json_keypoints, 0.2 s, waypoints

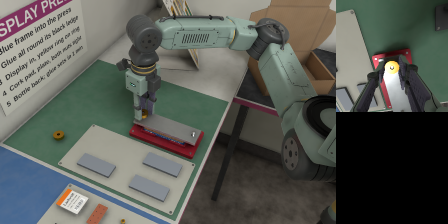R 664 70 63, 0 0 -100, 10 -99 0, 28. Base. Camera 222 516 661, 45 -57 -69, -75 -66 6
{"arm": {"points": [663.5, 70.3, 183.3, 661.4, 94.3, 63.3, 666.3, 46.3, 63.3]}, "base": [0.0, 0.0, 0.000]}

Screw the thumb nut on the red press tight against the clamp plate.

{"arm": {"points": [664.3, 71.2, 183.3, 673.3, 90.5, 63.3, 655.9, 51.6, 63.3]}, "base": [-0.1, 0.0, 0.000]}
